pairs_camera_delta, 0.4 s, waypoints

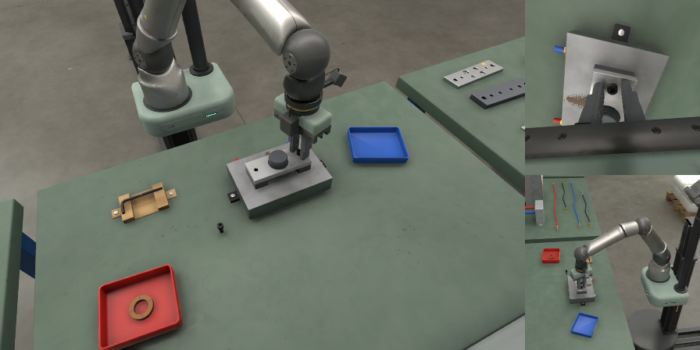R 80 -55 686, 4 63 78, 66 57 -50, 21. Camera 1443, -4 -63 -77

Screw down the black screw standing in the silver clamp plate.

position x=+0 y=+0 z=+0 rotation rx=-2.1 ry=-34.7 rz=-42.4
